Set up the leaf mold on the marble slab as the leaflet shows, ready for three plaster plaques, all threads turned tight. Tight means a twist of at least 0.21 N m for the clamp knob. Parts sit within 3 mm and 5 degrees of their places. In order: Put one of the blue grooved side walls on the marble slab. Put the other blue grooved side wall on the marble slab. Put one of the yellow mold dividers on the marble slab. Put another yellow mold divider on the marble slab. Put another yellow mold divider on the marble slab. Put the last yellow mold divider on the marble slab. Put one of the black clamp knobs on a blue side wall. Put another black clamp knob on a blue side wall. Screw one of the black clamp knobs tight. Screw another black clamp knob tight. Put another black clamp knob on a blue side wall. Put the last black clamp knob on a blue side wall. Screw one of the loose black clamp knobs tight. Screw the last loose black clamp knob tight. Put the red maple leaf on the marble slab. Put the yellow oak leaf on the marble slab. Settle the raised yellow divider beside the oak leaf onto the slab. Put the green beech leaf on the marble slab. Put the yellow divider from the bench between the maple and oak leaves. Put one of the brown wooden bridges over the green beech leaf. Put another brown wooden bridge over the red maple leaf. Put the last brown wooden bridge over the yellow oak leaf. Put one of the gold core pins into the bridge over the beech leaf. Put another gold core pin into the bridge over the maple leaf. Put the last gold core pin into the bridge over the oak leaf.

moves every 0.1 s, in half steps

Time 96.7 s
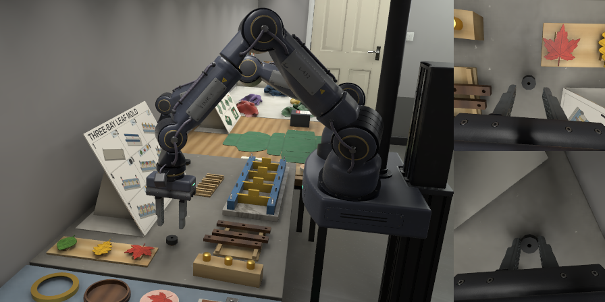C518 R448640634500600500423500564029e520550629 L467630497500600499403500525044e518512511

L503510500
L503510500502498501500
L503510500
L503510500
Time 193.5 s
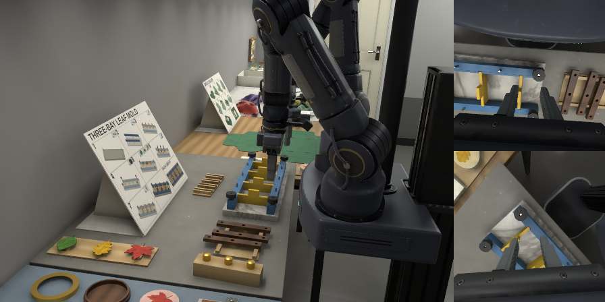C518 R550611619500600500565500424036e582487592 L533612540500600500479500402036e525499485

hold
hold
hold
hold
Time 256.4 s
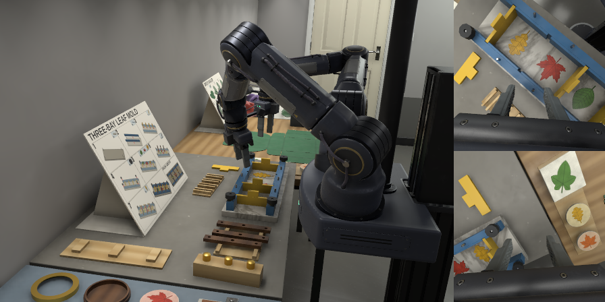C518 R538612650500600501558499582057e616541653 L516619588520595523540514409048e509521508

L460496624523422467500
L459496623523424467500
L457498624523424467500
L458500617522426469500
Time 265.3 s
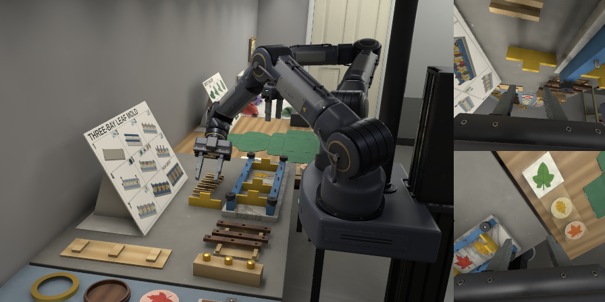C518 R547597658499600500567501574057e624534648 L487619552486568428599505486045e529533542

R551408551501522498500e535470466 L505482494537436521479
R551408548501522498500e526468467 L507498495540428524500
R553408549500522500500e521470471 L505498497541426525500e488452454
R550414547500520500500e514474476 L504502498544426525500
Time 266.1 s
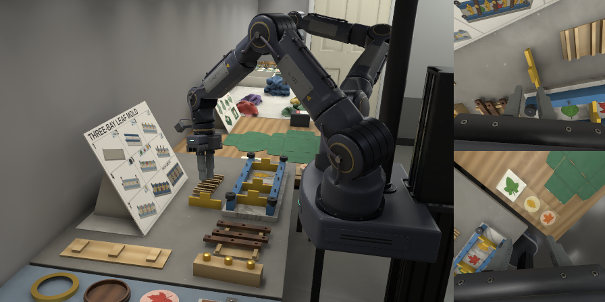C518 R564567675500600500583500556057e630522636 L487620552508598480555513583024e525513522

L496506502538432523500
L495514496529450518500
L497522495517472511500
L498518496
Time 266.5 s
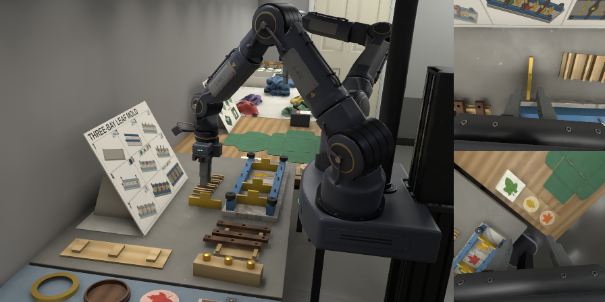C518 R564567675500600500583500556057e630520635 L486623552500600499527501596024e527508516

L500508497
hold
L502498497500500500500
L502498497
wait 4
L501502498
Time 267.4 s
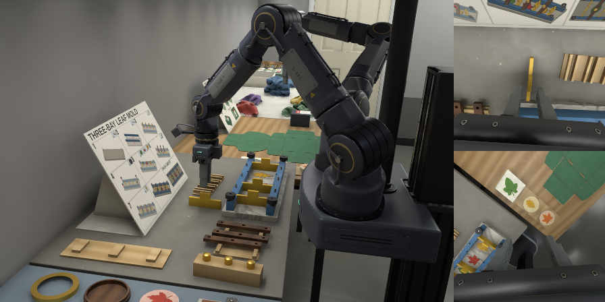C518 R564567675500600500583500556057e630520635 L486624552500600500525500597024e527508516

L501506498
L501510498
L501510498
L502510497
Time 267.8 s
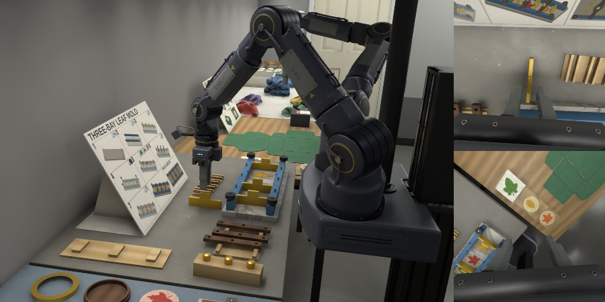C518 R564567675500600500583500556057e630520635 L486626552500600500525500597024e526509517

L502510497
L502512497
L501512498
L501510498
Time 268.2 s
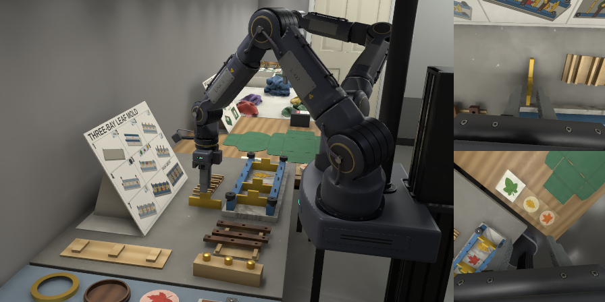C518 R564567675500600500583500556057e630520635 L486628552500600500525500597024e525511518

L501510498
L501510498
L501512498
L501510498
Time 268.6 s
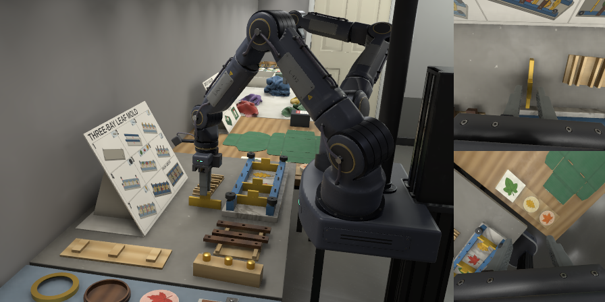C518 R564567675500600500583500556057e630520635 L486631552500600500525500597024e524512519

L501510498
L501510498
L501512498
L502512497
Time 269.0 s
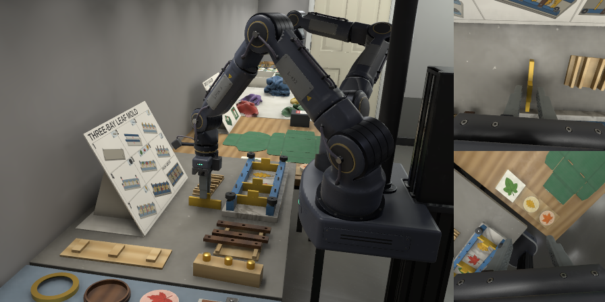C518 R564567675500600500583500556057e630520635 L486633552500600500525500597024e523513519

L502510497
L502510497
L501512498
L501508498
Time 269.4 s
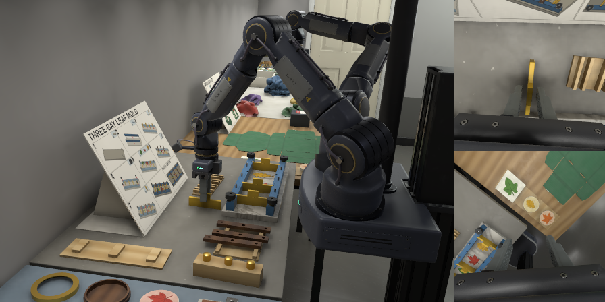C518 R564567675500600500583500556057e630520635 L486636552500600500525500597024e522515520

hold
hold
L501498498502500501476
hold
hold
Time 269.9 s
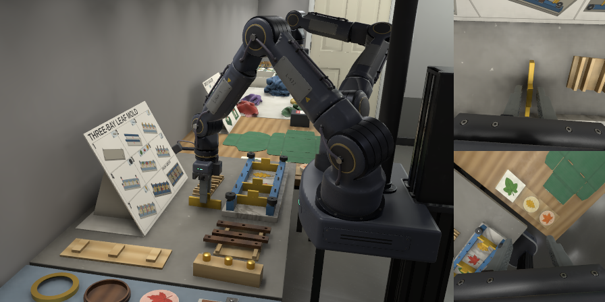C518 R564567675500600500583500556057e630520635 L486636552499600500525500597024e522515520

hold
hold
hold
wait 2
L501468498
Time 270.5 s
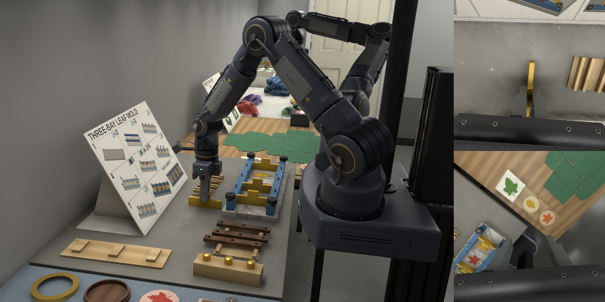C518 R564567675500600500583500556057e630520635 L486636552499600500525500597007e522515520

L503436500
L511414506
L523420516
R502498497 L546438542
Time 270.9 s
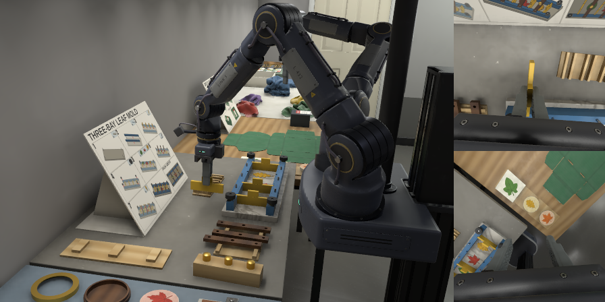C518 R564567675500600500583500556057e630520635 L488622554499600501525500597007e529507516

L570460566498498499500
L585480580
L589494584500498500500
L591500585
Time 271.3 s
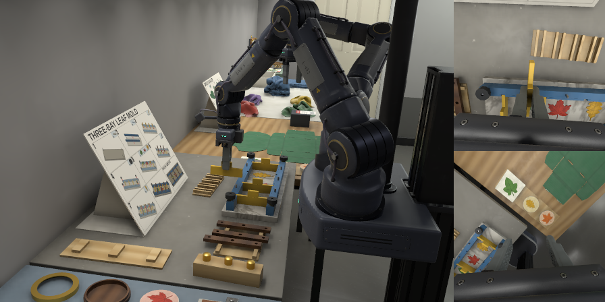C518 R564567675500600500583500556057e630520635 L504616569499600500524501597007e539505523

L592500586501498498500
L591498588
L588500582501498498500
L578508572502498501500
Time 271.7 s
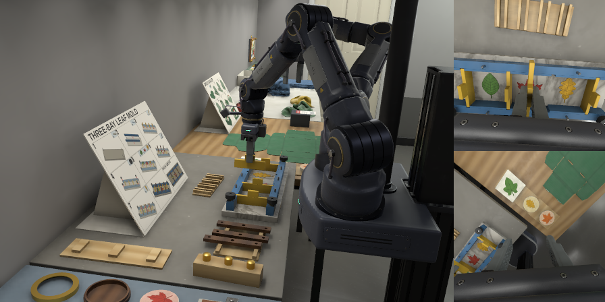C518 R564567675500600500583500556057e630520635 L521617585500600500523500597007e550508533

L560516553502498501500e542526541
L539528534
L519534518
L506524505
